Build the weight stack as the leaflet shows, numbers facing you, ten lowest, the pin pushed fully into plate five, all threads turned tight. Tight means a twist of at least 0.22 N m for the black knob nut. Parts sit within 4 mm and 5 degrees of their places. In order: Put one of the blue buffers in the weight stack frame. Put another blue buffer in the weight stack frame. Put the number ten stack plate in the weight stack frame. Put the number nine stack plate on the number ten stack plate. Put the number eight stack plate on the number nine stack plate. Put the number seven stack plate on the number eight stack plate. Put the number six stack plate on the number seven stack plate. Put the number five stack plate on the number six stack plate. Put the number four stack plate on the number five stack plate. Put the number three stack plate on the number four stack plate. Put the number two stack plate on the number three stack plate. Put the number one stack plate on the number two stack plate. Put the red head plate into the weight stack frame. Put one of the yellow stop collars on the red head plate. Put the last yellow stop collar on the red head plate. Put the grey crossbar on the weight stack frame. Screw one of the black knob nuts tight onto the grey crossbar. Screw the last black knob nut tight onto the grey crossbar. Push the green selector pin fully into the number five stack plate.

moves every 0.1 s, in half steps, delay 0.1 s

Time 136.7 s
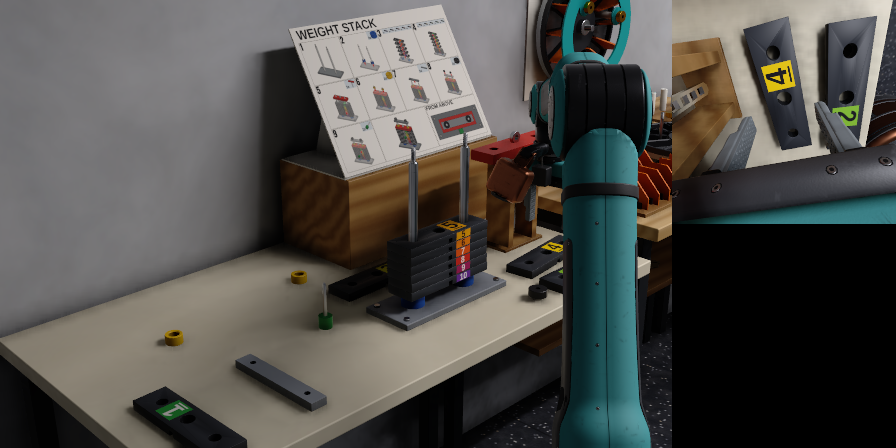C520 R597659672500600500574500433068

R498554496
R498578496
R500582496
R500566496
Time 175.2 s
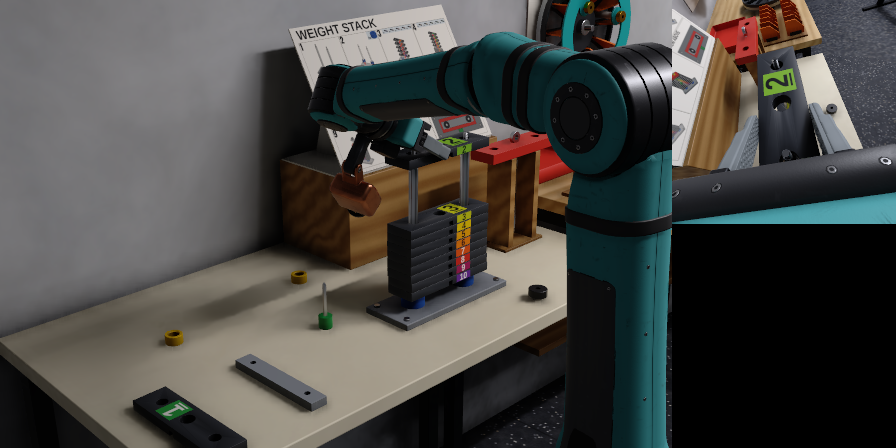C520 R537608626563553557567500426056

hold
hold
hold
hold
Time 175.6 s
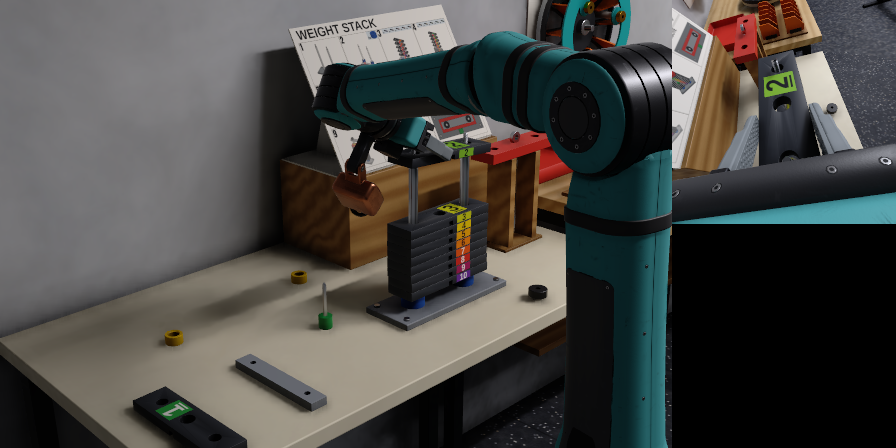C520 R538608627562554556567500426056

R498496496
R498504496
R496516494
R496522494
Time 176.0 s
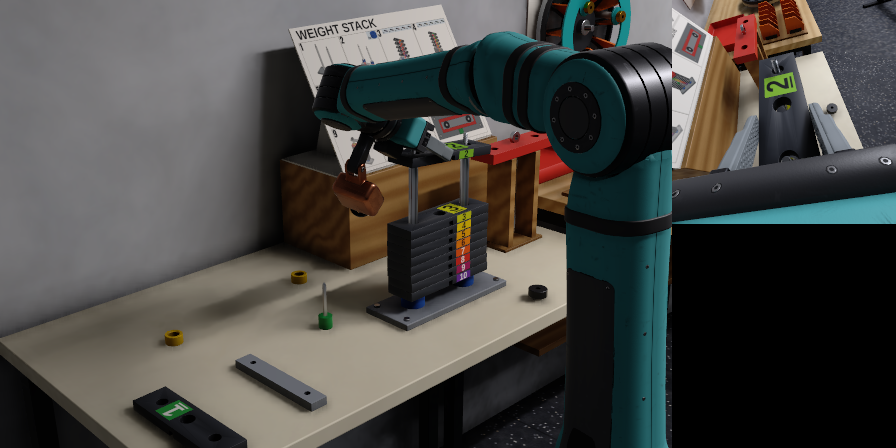C520 R538609627563554556567500426056

R496528492
R494534492
R494550492
R494570492
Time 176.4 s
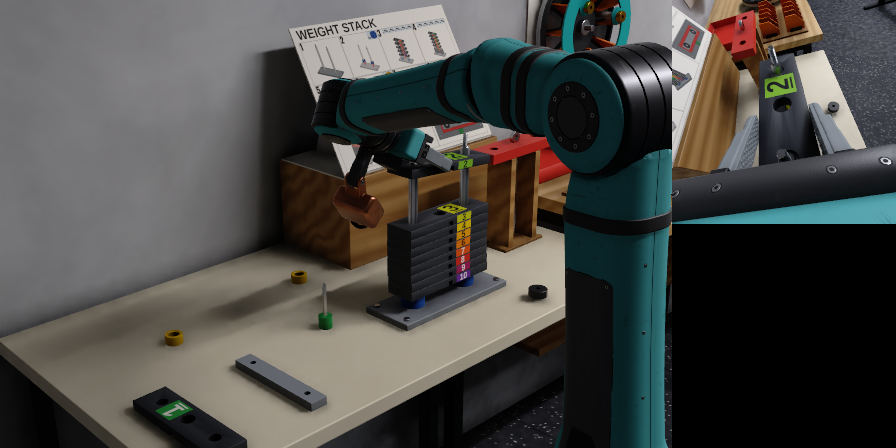C520 R537614627563552557567501426056

R496582492
R496584494
R496568494
R496548494
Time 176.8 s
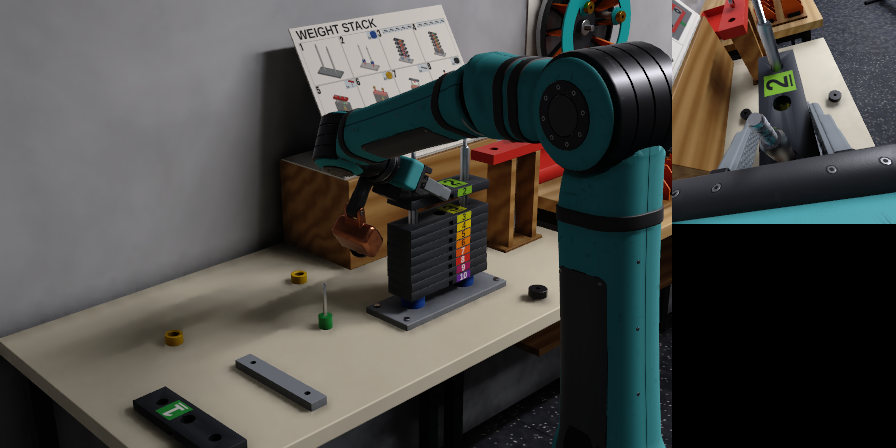C520 R537628627563553557567501426056

R496524494
hold
hold
hold
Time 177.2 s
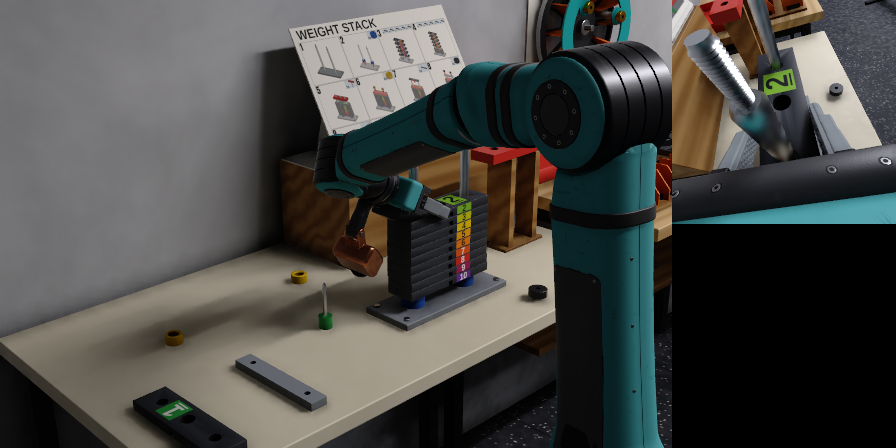C520 R537634627563552557567500426056

R500498498500500500500
hold
hold
hold
R500498498500500500512
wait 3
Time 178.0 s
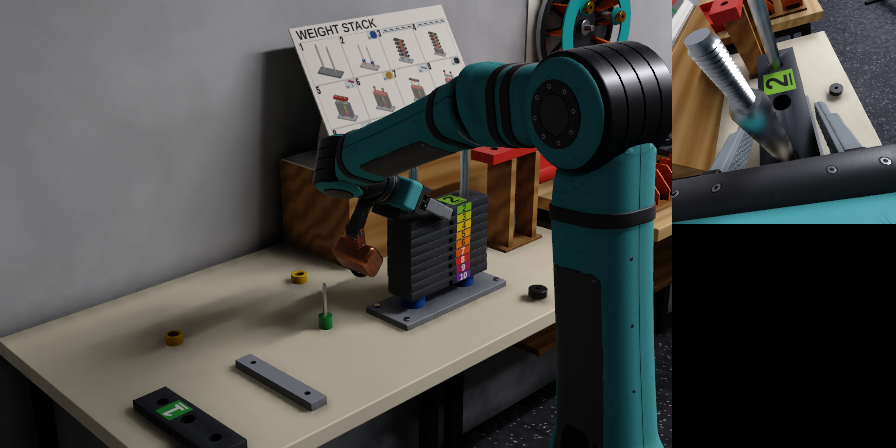C520 R537634627564552557567500426068

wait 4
R502498498500500502500
hold
R502498498498500502500
hold
hold
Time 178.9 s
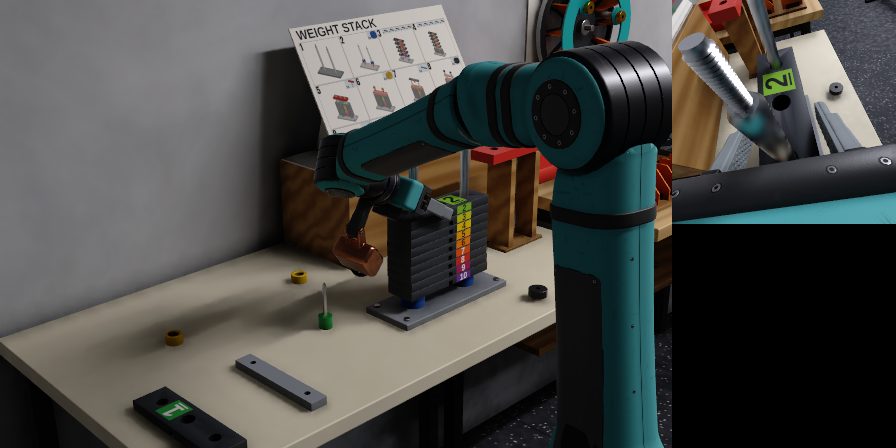C520 R537634627563552557567500426068

R500498498
hold
R491484489
R479466477500498502500
R458452457496490506500
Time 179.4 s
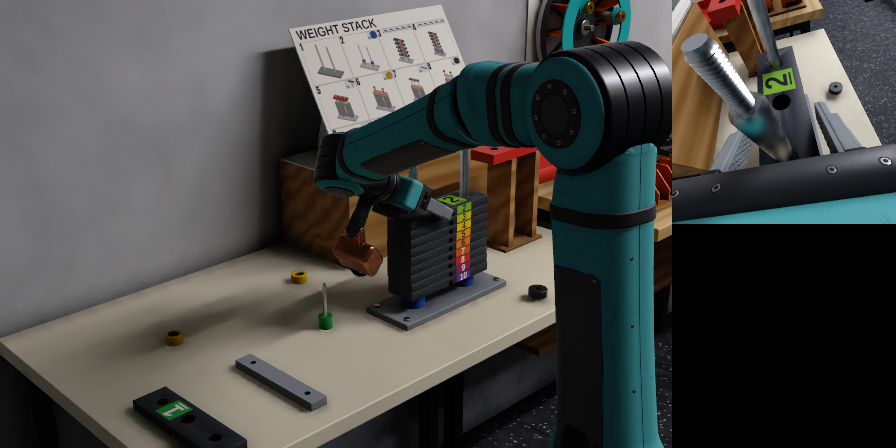C520 R537634626563553557567500426068

R440446438491480510500
R419452419487468513500
R401464406481458515500
R392488395477452517500
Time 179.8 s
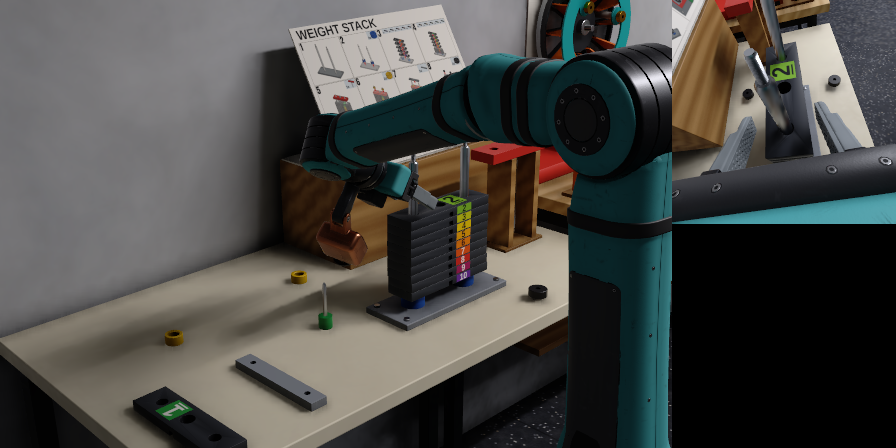C520 R527626617555558560574500433068

R388510393473448518500
R388532391469446516500
R390542391467444516500
R392550389465444512500
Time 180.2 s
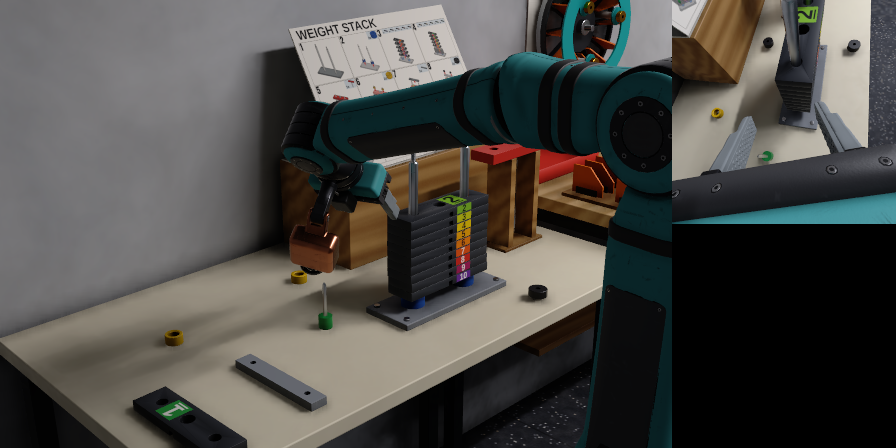C520 R509626600530571563590500457068

R392550387465444510500
R393552385464446506500
R395552386464446504500
R395550384462446502500
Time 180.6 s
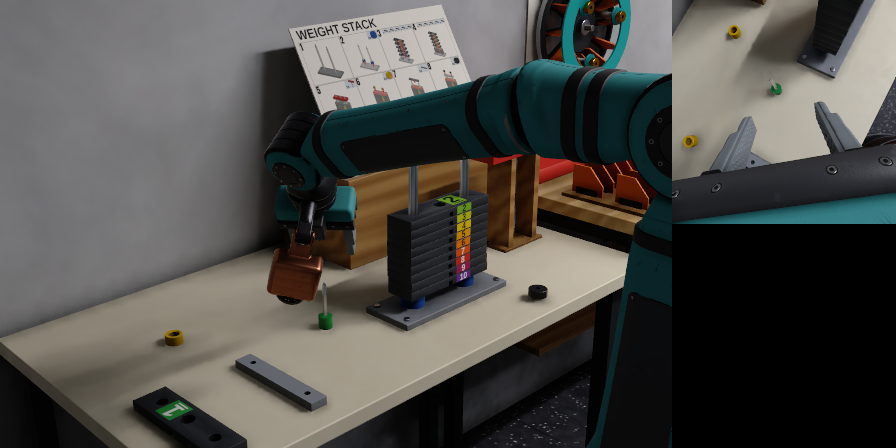C520 R490634581507584554599499488068

R397550384462444500500
R399550384462444496500
R401552384464444494500
R401554386465446490500
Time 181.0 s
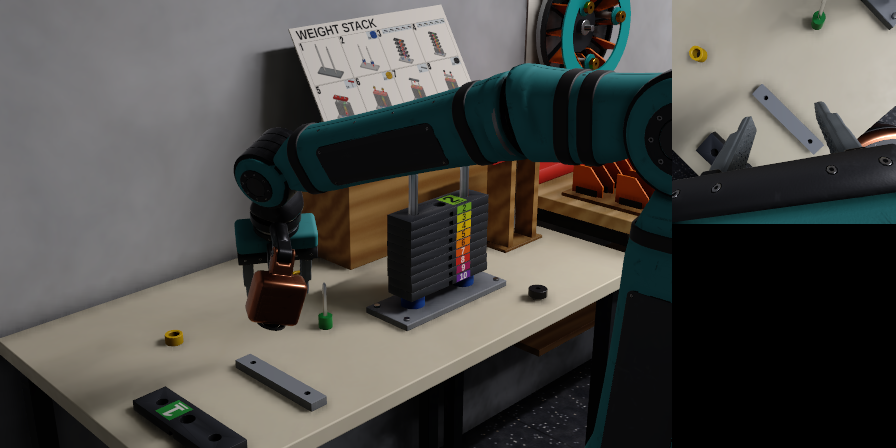C520 R472643561494594534598499521068

R400556388467446488500
R404556392469448484500
R412554399471450484500
R429546416475458484500
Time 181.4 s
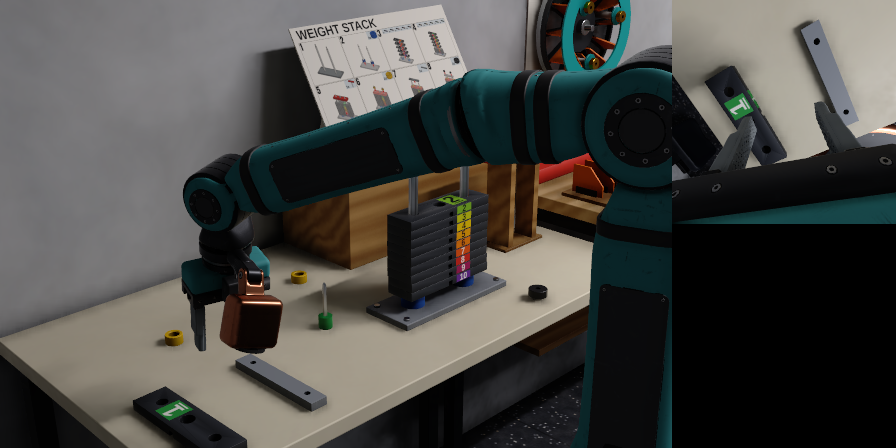C520 R455653542493599514586499550068

R446534437481468489500
R468522460488480493500
hold
R496502494
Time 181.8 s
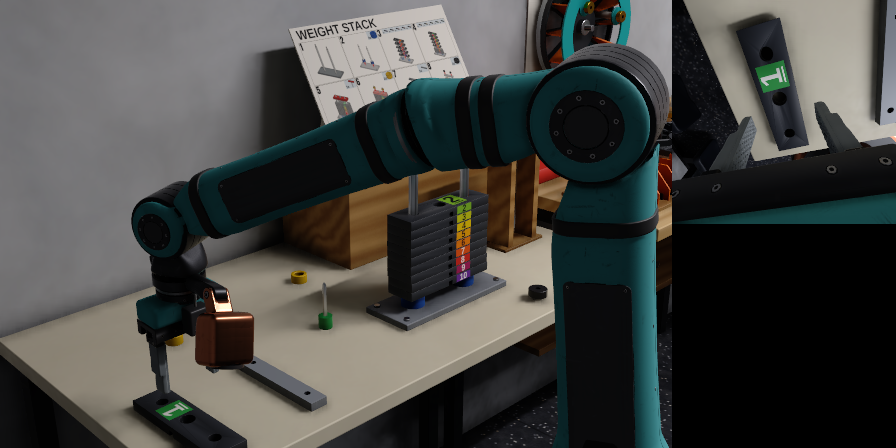C520 R445659530500600501574499567068

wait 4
R502496500
hold
hold
hold
R502524502
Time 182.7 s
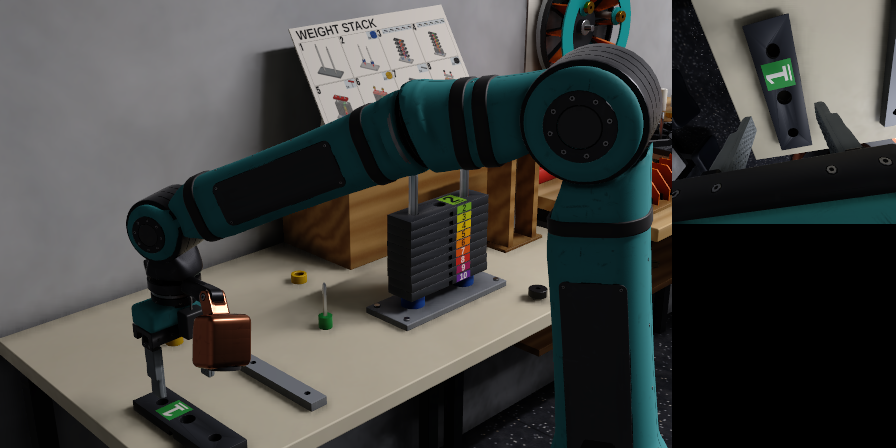C520 R444660529500600500573500568068

R502552502
R502576502
R502580500
R504566500
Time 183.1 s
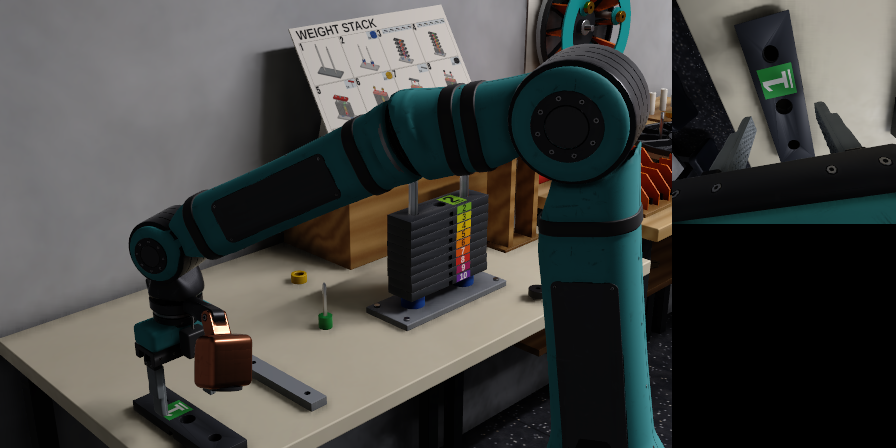C520 R444669530500600500573500568068

R504548500
R502524500
hold
hold
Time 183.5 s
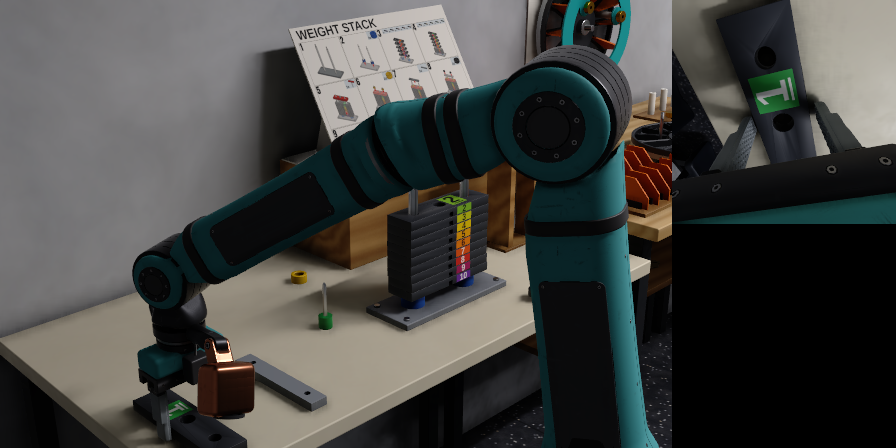C520 R444677530500600500573500568068

R504498500500500500460
R504498500500500500460
R502498500500500500460
R502498500500500500490
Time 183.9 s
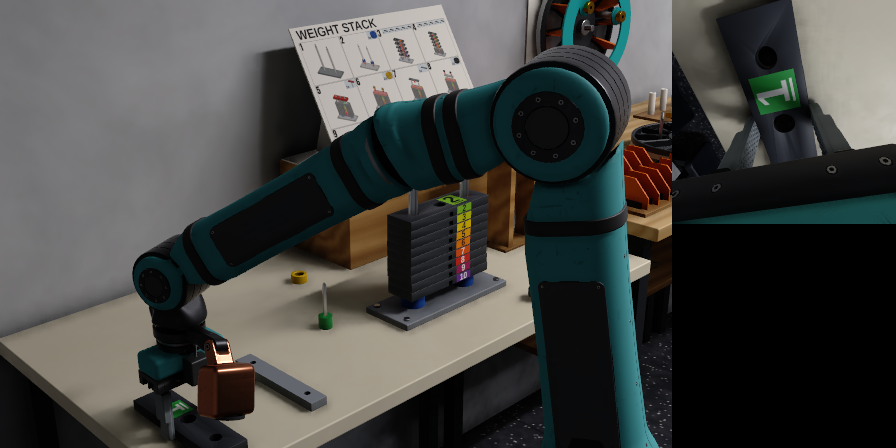C520 R444677530500600500573500568056

R502498500500500500490
R502498500500500500490
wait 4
R504474502500502500500
R508450506500504500500
R521416523502512502500
R536394540504520504500
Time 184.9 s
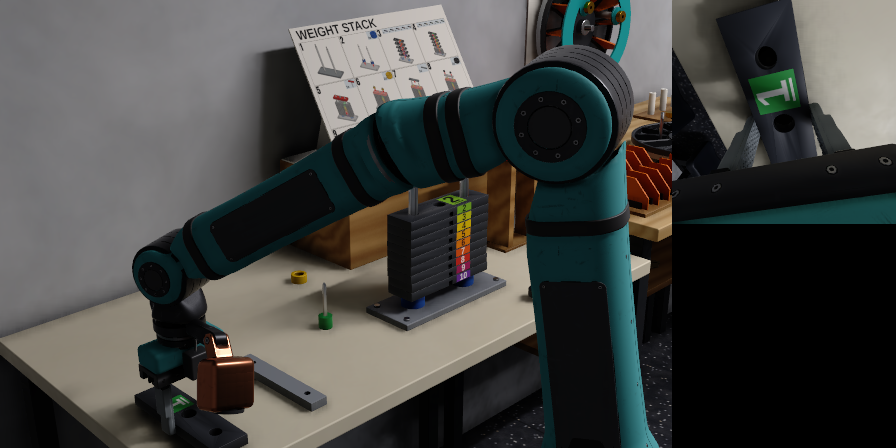C520 R445674530500600500574500567056

R549374559506530504500
R558370570506534504500
R562366578506538504500
R565370580508538504500
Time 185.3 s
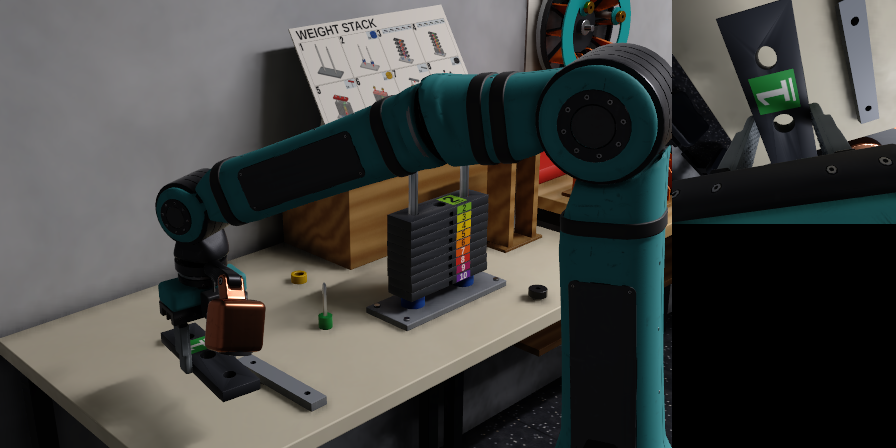C520 R453655540498600502585500553056

R567372580508540502500
R569374580508540502500
R571378582506540502500
R575382585506540502500
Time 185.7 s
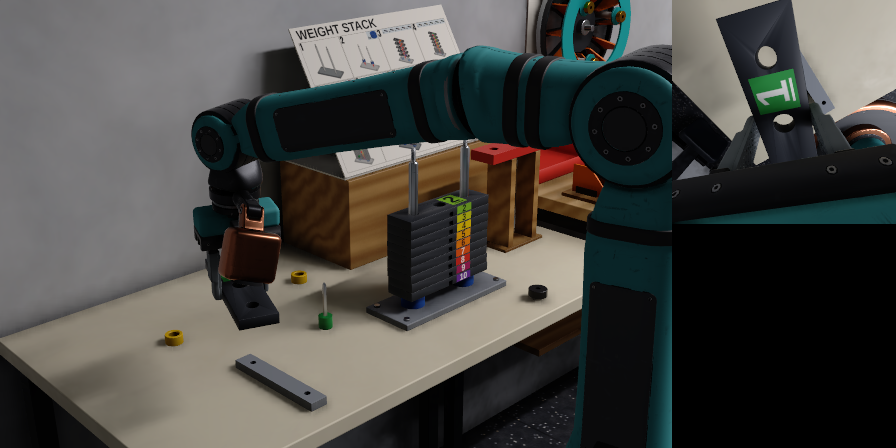C520 R464634554498600506595500532056

R581386587506542500500
R587392589504542500500
R591400591502542500500
R595408594502542500500
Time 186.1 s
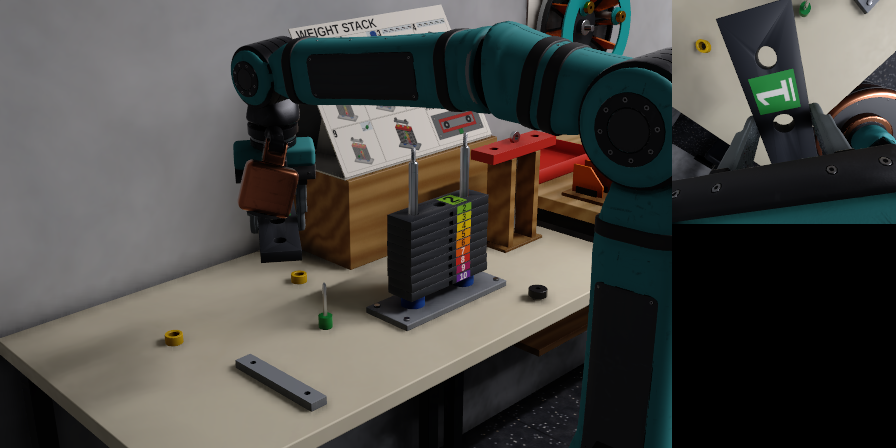C520 R477617569499600509600500508056

R599416596502544500500
R602422598500544500500
R606430598498544500500
R610436599498542500500
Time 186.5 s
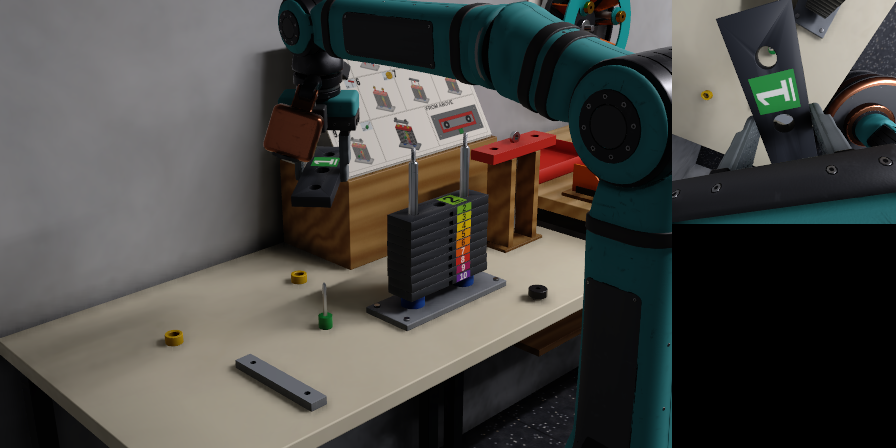C520 R494604585501600508598500482056

R612442599498544500500
R612444599498542500500
R612444599498544502500
R610448599496542502500
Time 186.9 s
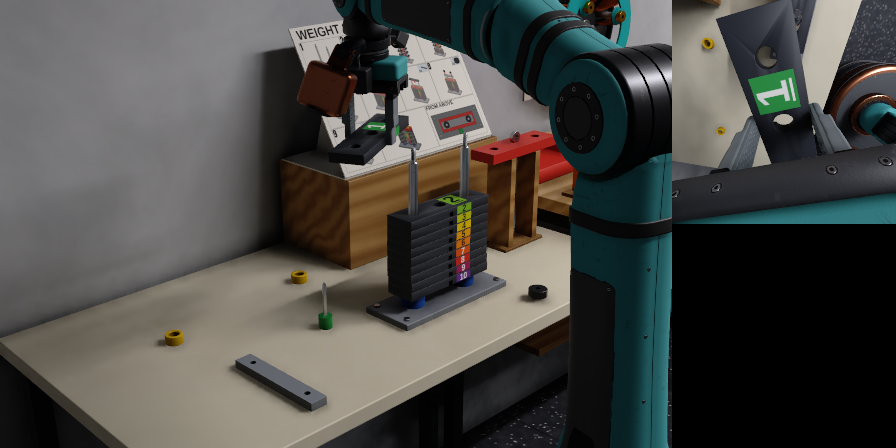C520 R513595603502600505591500458056

R610454599496544502500
R606470598496542502500
R597502592498540502500
R581536583498536504500
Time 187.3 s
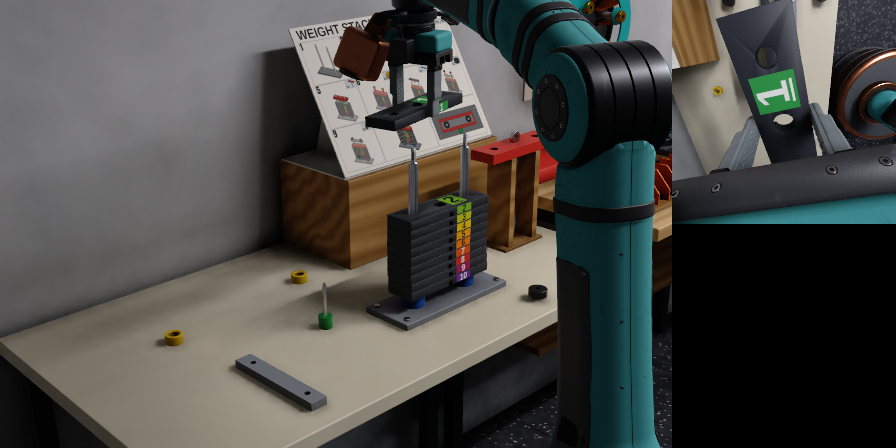C520 R531589620502600502577500436056

R557556557498526502500
R532554534
R513534513500506500500
hold
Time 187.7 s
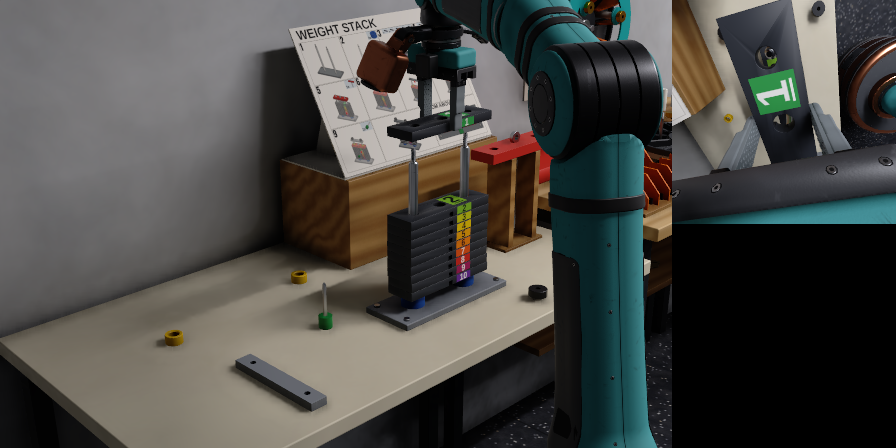C520 R541599630501600500567500426056

hold
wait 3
R498490496
R498490494
hold
